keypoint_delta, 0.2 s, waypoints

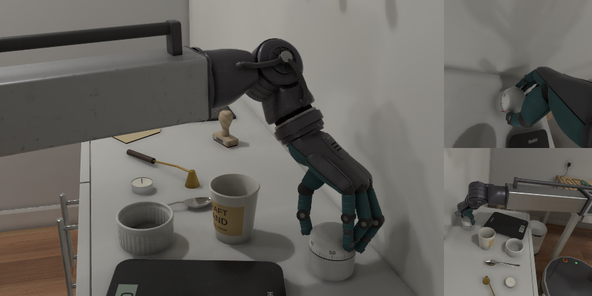R 153 369 568, -8 98 -16, 89 0 -46, 58, tips 13 12 123, 21 85 123, 4 85 123, -13 74 119, -28 75 108. Camera 425, 0 40 92, 100 -1 0

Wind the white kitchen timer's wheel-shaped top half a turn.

R500492500495500502504500499t501499500i500501500m500502500r501503500l500503499
